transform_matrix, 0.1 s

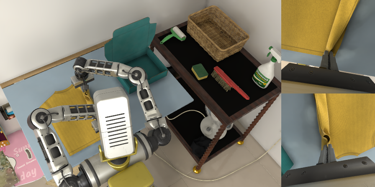R 531 -70 78, 0 0 -100, -2 100 0, 3. L 275 -53 25, 0 0 -100, 1 -100 0, 4. Base. Camera -394 256 1460, 45 -35 -82, -53 -85 7
right matrix: -1.000 -0.022 0.000 0.531 -0.022 1.000 -0.003 -0.070 0.000 -0.003 -1.000 0.078; gripper: 0.003
left matrix: 1.000 0.015 0.001 0.275 0.015 -1.000 0.001 -0.053 0.001 -0.001 -1.000 0.025; gripper: 0.004
base: 0.000 0.000 0.000

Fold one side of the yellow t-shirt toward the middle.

right matrix: -1.000 -0.023 0.002 0.531 -0.023 1.000 0.000 -0.046 -0.002 0.000 -1.000 0.071
left matrix: 1.000 0.015 0.001 0.275 0.015 -1.000 0.000 -0.053 0.000 0.000 -1.000 0.025; gripper: 0.000
